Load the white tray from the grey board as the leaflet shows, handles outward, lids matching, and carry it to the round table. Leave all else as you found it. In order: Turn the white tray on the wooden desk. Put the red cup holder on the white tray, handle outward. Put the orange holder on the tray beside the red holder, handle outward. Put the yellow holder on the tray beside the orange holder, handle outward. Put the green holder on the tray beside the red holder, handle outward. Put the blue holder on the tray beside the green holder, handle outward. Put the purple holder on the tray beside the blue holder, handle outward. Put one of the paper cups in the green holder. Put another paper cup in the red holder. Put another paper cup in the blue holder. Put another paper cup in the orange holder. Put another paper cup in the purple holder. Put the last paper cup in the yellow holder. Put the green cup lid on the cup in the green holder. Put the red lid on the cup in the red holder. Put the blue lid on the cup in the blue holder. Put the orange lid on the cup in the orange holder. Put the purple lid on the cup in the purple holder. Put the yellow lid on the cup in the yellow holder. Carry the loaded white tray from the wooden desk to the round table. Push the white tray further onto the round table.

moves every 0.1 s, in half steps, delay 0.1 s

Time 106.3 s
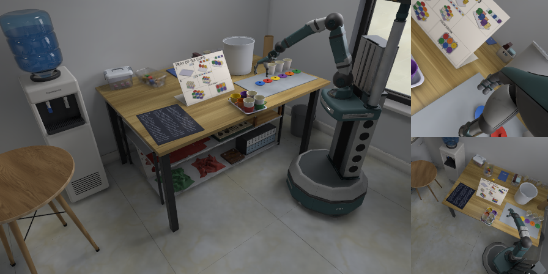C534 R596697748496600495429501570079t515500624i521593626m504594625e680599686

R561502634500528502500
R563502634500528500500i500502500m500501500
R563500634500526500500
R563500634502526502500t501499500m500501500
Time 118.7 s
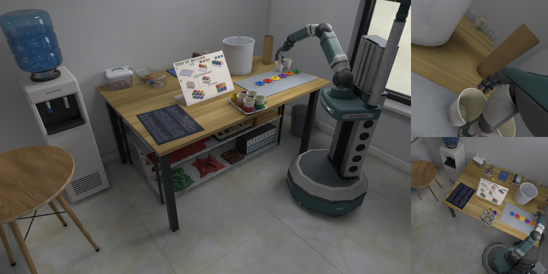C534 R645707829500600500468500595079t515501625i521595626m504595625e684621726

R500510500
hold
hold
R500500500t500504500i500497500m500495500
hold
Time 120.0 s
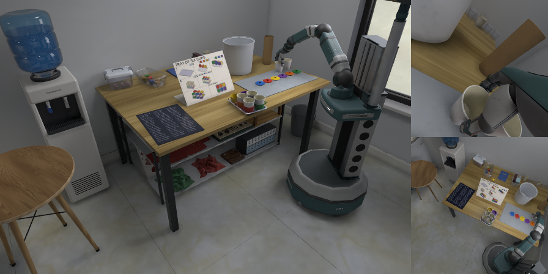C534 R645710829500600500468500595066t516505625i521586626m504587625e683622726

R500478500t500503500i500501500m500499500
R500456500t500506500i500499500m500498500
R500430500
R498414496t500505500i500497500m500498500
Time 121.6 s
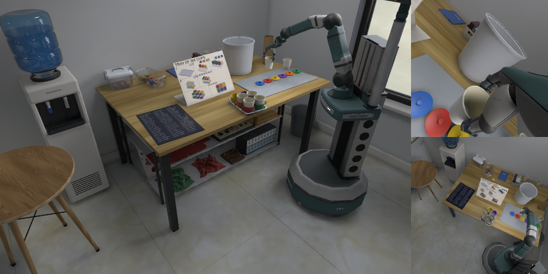C534 R612684779500600500439500579061t515508624i521584626m504584626e683600693

R421500387498474500500
R419500385498474500500
R419502385498474500500t501506500
R421502385498474500500
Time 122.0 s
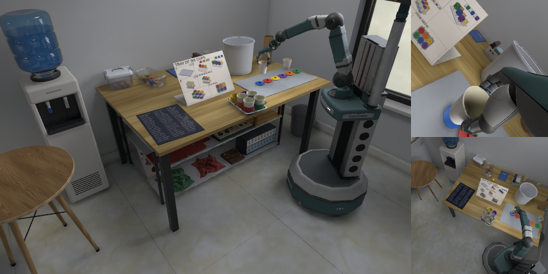C534 R594684753500600500423500564060t515508624i521583626m504583626e681598684

R421500385498474500500
R421500383500474502500
R421500385500474502500
R423502387498474500500t500505500i501496500m500498500
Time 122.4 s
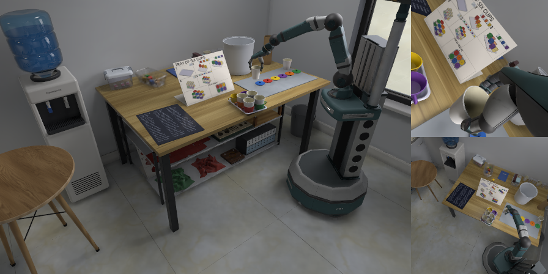C534 R580684733500600500413500550059t516509624i521583626m504583626e678598680

R429504396498476500500
R440506412500480500500
R458514435500486502500
R473522460498492502500
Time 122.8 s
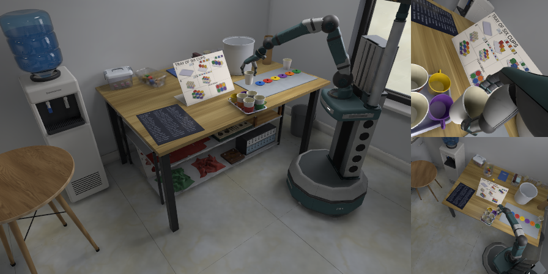C534 R566685712501600501406500534058t516509624i522582626m504583626e672600677

R487518479
hold
R498500496t499506500m500497499
hold
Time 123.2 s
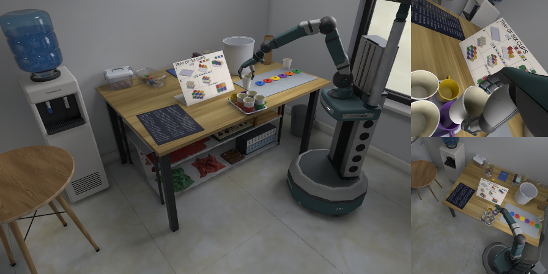C534 R563688707500600500405500531058t516509624i522582626m504583626e669601676

hold
hold
R496516498
R494536496
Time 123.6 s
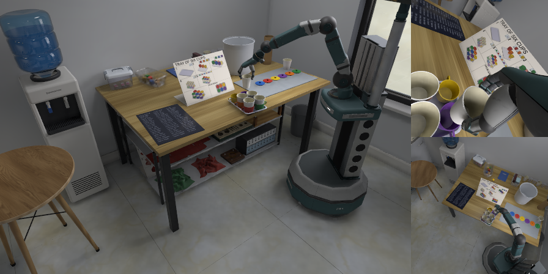C534 R563688706500600500405500531057t515510625i522582626m504582625e668601677

R494558498
R498570500t501505500i499496500
R500570500
R500560500
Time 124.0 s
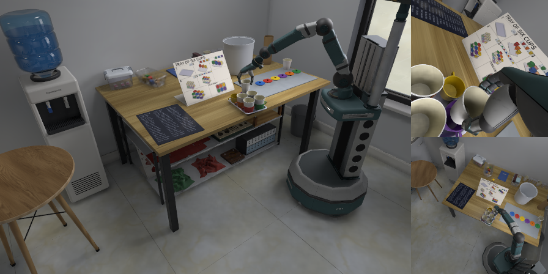C534 R562701706500600500405500530057t515510625i521582626m504582625e662604678

R500546500
R500532500t501504500i500498500m500499500
R500516500t500501500i500499500
Rt500499500i500501500m500501500
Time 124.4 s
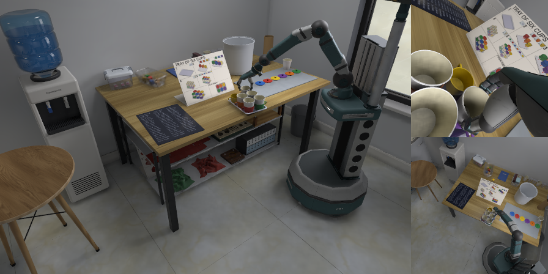C534 R562709706500600500405500530056t515510625i521582626m504581625e659606679

R502500500t500497500i500503500m500503500
Rt500495500i500506500m500506500
R500500500t500492500i500509500m500509500
Rt500495500
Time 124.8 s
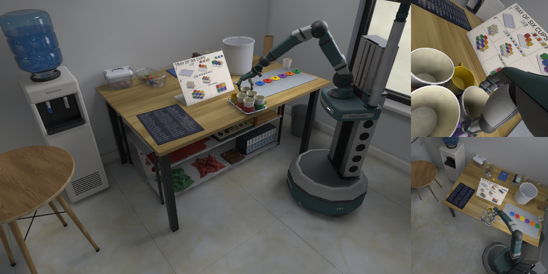C534 R562710706500600500405500530062t515507625i521584626m504584625e659607679

hold
hold
hold
R500478500
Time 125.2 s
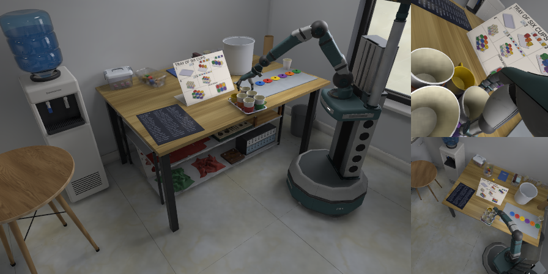C534 R562710706500600500405500530074t515502625i521592626m504591625e659607679

R502454502
R513438517500502500500
R526438536500508500500
R550460569500516500500
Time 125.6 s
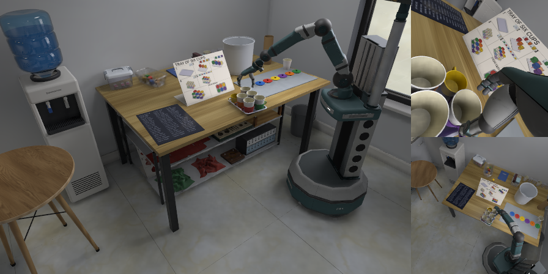C534 R564699710500600500406500533074t515502625i521592626m504591625e666603678

R572486596500524500500t500499499m500501500
R583498611500528498500
R585500615500528498500t500498500i500501499
R585500617500528500500m500501500
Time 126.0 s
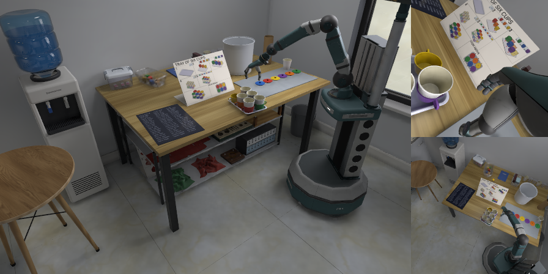C534 R581697731500600499414500550075t515502624i521592626m504592625e674600682

R587500617500528500500
R589500617500530500500i500501500
R589502617500530500500i500501500m500501500
R590502619500528498500
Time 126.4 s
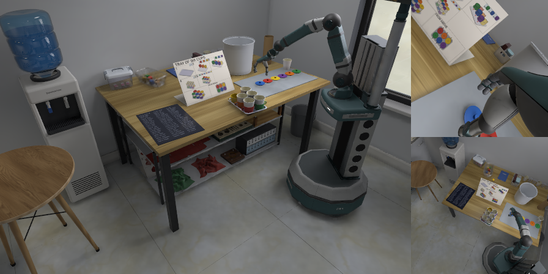C534 R598696755499600499427500568078t515500624i521593625m504593625e679599687

R590502619500528498500t500499500i500501500m500501500
R590502619500528500500
R589502617502528500500i500501500m500501500
R589500617502526500500
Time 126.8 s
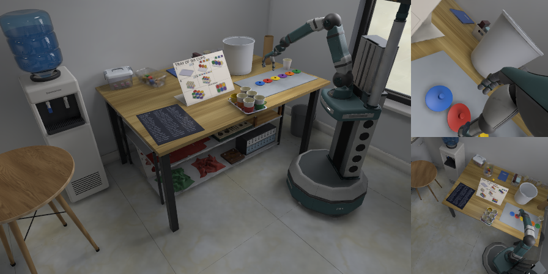C534 R614697776499600499440500580079t515500624i521594625m504594625e681600693

R592500619500526500500t500499500i500501500m500501500
R591502617500526500500
R591502615502524500500i500501500m500501500
R589502615502522500500
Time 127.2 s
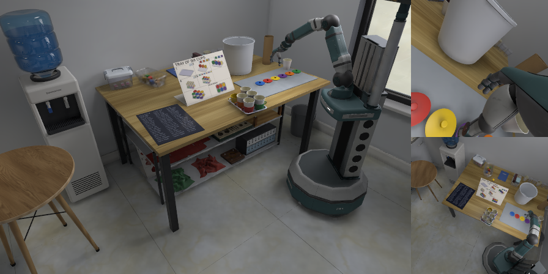C534 R634696803499600499458500591081t515498624i521595625m504594625e684606707

R589502615500522500500t500499500i500501500m500501500
R589502615502522500500m500501500
R589500613502520500500i500501500m500501500
R580502601502518500500
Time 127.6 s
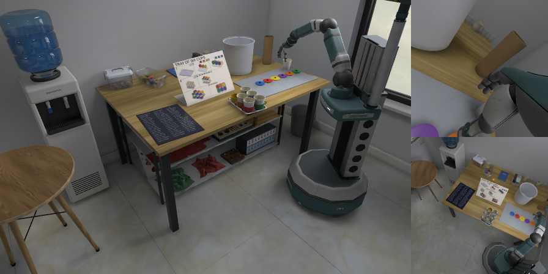C534 R650697824499600499472501596083t515498624i521596625m504595625e687612717

R570506588502514500500
R552512565502510500500
R535518542502506500500
R517512521502504500500
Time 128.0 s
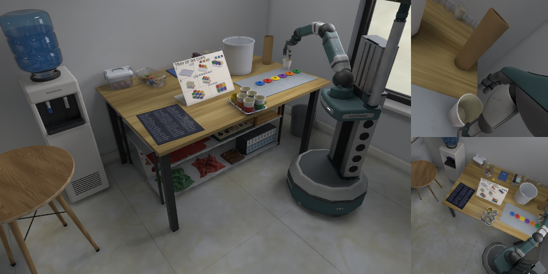C534 R663699841499600499481501598083t515497624i521596625m504596625e690624730

hold
hold
hold
R500518500
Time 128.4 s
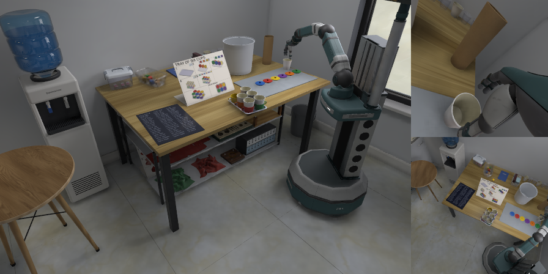C534 R664699842499600500482500598083t515497624i521596625m504596625e691625730

R500534500t500501500i500499500
R500540500
R500538500
R500528500t500505500i500496500m500498500
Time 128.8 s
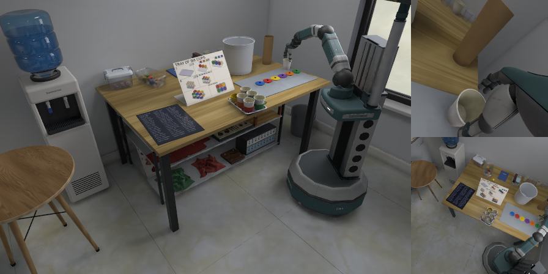C534 R664707842499600500482500598082t515498624i521595625m504596625e690627732

R500520500t500501500i500499500m500499500
Rt500504500i500496500m500498500
Rt500499500i500501500
hold
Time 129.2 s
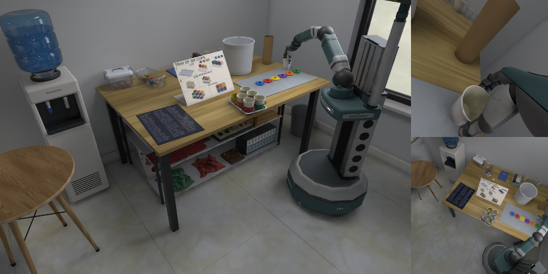C534 R664709842499600500482500598078t515501624i521593625m504594625e690628733

Ri500501500
Rt500505500i500494500m500495500
R500502498t500505500i500494500
Ri500494500m500495500
Rt500504500i500494500m500495500
Rt500504500i500494500m500495500
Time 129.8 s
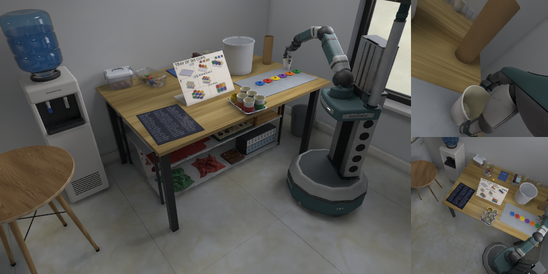C534 R664710842499600500482500598068t515505624i521587625m504589625e690627733

Rt500499500i500499500m500495500
Rt500499500m500495500
Rt500503500i500498500m501500500
Rt500508500i500496500
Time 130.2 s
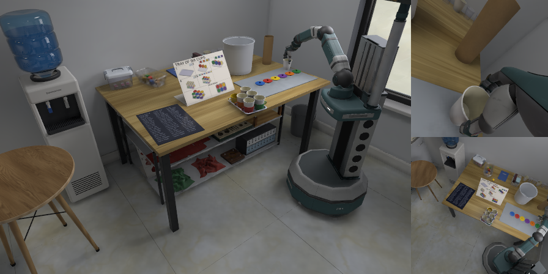C534 R664710842499600500482500598066t515504624i521586625m504585625e690627733

Rm500501500
R500496500i500496500m500499500
R500478500i500495500m499497500
R500454500
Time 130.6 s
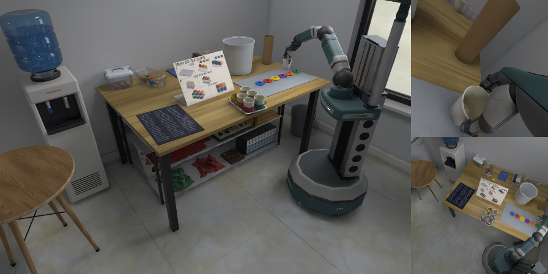C534 R664709842499600500482500598064t515507624i521585625m504586625e690627732

R500426500
R496406496
R478408473500496500500
R457420449500490500500
